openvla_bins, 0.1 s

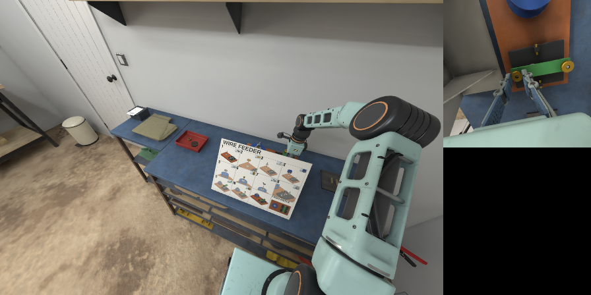R 359 90 831, -2 71 70, 35 -65 67, 26. Base. Camera 1542, 0 -70 -71

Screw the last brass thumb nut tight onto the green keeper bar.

128 128 128 127 159 157 0 128 128 128
